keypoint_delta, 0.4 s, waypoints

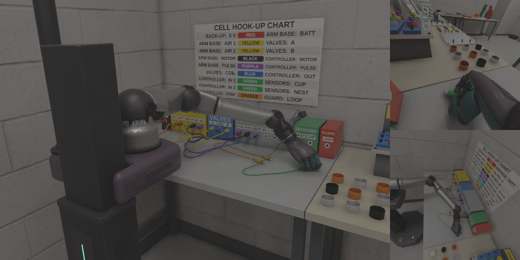R 438 506 1107, 46 88 15, 30 0 -95, 2, tips 18 34 106, 18 57 108, 7 44 66, -10 40 59, -21 40 53. Base. Camera 509, -1 29 96, 100 4 0

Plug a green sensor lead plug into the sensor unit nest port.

R495418509482501520487501532t502519489i504481487m500501496r500501498l500502498
